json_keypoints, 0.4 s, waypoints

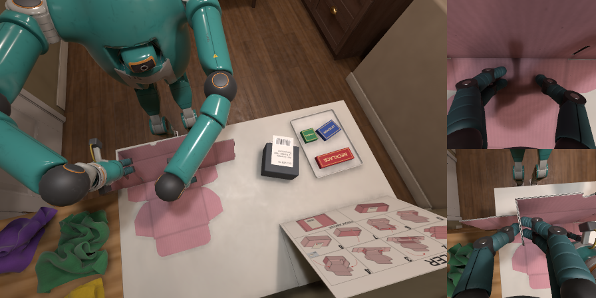R 510 -93 186, -41 1 -91, 1 100 1, 0, tips 0 -9 145, 12 5 146, -12 7 146. L 554 36 22, -27 -5 -96, 1 100 -6, 47, tips 0 32 145, 12 -32 147, -12 -32 147. Base. Camera 736 159 751, -35 8 -93, 24 97 0
{"right": {"points": [559.4, -94.2, 295.6, 510.0, -102.6, 186.1, 510.3, -82.6, 186.3], "thumb": [0.0, -9.0, 144.7], "index": [11.5, 5.3, 145.6], "middle": [-11.5, 7.2, 146.3]}, "left": {"points": [585.9, 42.5, 137.6, 554.1, 69.6, 20.2, 553.1, 2.5, 24.2], "thumb": [0.0, 32.2, 145.5], "index": [11.5, -32.5, 146.8], "middle": [-11.5, -31.9, 146.7]}, "base": [0.0, 0.0, 0.000]}

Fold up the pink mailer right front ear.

{"right": {"points": [469.2, -93.3, 283.5, 434.6, -101.7, 168.4, 435.1, -81.7, 168.6], "thumb": [0.0, 2.2, 139.4], "index": [11.5, 0.0, 143.5], "middle": [-11.5, -3.0, 141.4]}, "left": {"points": [561.3, 45.2, 170.0, 538.4, 74.8, 50.5, 537.4, 3.3, 54.4], "thumb": [0.0, 36.7, 146.4], "index": [11.5, -32.6, 146.7], "middle": [-11.5, -31.9, 147.1]}}
